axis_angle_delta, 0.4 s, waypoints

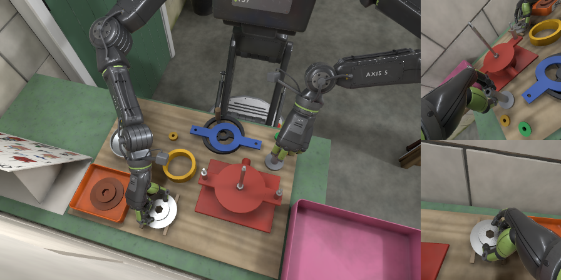R 661 -145 32, 13 46 -88, 96 -27 0, 32, tips 16 14 114, 16 79 116, 6 45 63, -10 41 57, -22 41 52. L 423 145 110, 1 -1 -100, -98 18 -1, 15, tips 15 -32 124, 24 -62 125, 6 -61 125, -10 -43 56, -22 -42 51. Base. Camera 778 65 787, -43 -15 -89, -27 96 -3

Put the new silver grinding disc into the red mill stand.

right position: 0.0 0.0 0.8; rotation: 0.75 0.14 -0.65 0.6; gripper: 1.6; thumb: 0.2 2.4 -0.6; index: 0.3 -2.3 -0.8; middle: 0.0 0.0 -0.1; ring: 0.1 0.0 0.0; little: 0.0 0.0 0.0
left position: -0.1 0.1 -0.4; rotation: 0.65 0.45 0.61 1.0; gripper: 0.0; thumb: 0.3 -2.5 -0.9; index: -0.2 1.1 -0.3; middle: 0.0 0.9 -0.4; ring: 0.0 0.1 0.0; little: 0.0 0.0 0.0
base: 0.0 0.0 0.0
